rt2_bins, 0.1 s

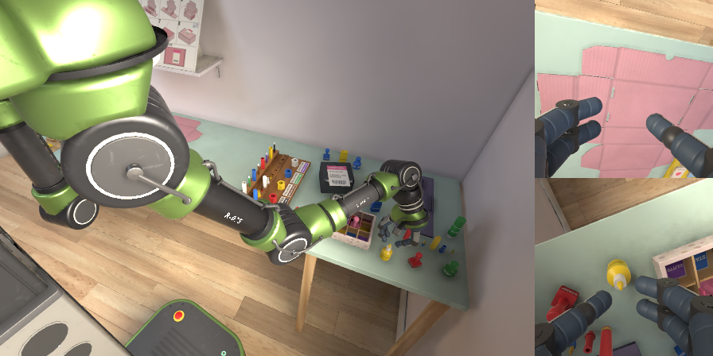R 569 -529 94, 1 9 -100, 9 99 9, 20, tips 0 -19 145, 12 18 147, -12 18 147. L 378 428 194, 17 23 -96, -28 94 17, 39, tips 0 29 145, 12 -27 146, -12 -27 146. Base. Camera -44 -506 792, 61 42 -67, 56 -83 -1

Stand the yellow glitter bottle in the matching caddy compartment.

0 128 128 128 128 128 128 213 128 128 128 128 128 128 128 128 128 128 128 128 128 128 128 176 128 128 128 128 128 128 128 128 128 128 128 128
